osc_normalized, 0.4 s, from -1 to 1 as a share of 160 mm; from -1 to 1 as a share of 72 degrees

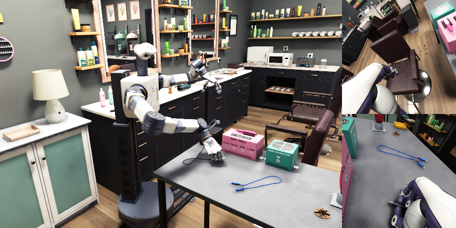R 600 -273 16, 32 23 -92, 53 -85 -3, 1, tips 17 34 106, 19 56 107, 6 43 67, -10 41 60, -21 40 54. L 485 200 282, 0 0 -100, -100 0 0, 96, tips 15 12 123, 21 -106 124, 4 -106 125, -13 -107 122, -28 -104 102. Camera 663 -1484 693, -26 91 -32, 96 26 -3

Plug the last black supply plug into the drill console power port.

[-0.032, 0.167, 0.088, 0.048, 0.057, 0.293, 1.00, 0.004, -0.001, -0.007, 0.000, 0.000, 0.000, 0.001, 0.007, -0.020, -0.006, 0.010, -0.017, -0.003, 0.011, -0.022, 0.000, 0.000, 0.000, 0.000, 0.000, 0.000, -1.00, 0.000, 0.000, 0.000, 0.000, 0.000, 0.000, 0.000, 0.000, 0.000, 0.000, 0.000, 0.000, 0.000, 0.000, 0.000]
